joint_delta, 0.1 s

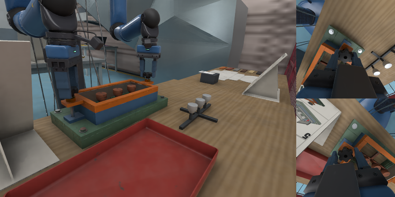R joints 7 -15 118 0 -104 132, 340 -246 133, -1 0 -100, -66 75 0, 54. L joints -22 -7 112 0 -104 131, 370 101 135, 1 0 -100, 94 34 1, 42. Torso joints 816. Base. Camera 754 -464 279, -52 78 -36, 82 57 5

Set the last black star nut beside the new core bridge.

R500498501500503500460 L500500500500500500491 B500500500
